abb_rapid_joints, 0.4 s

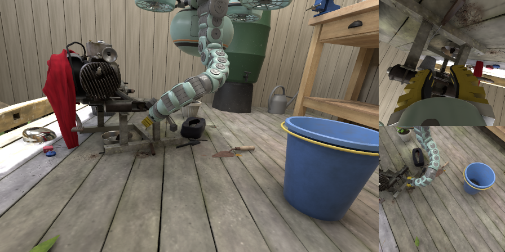R joints 72 -2 -29 17 61 28 -106, 329 -227 176, -70 -44 -55, 71 -53 -47, 33. Torso joints 15. Camera 1155 -158 403, -95 12 -29, 9 99 9
MoveAbsJ [72.3,-2.3,-29.1,16.9,61.2,28.1,-106.5], vmax, fine, tool0;
g_MoveTo 33.3;
Set_torso [14.9];

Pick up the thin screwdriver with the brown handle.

MoveAbsJ [78.6,-1.8,-28.4,15.6,69.8,28.1,-90.4], vmax, fine, tool0;
g_MoveTo 31.8;
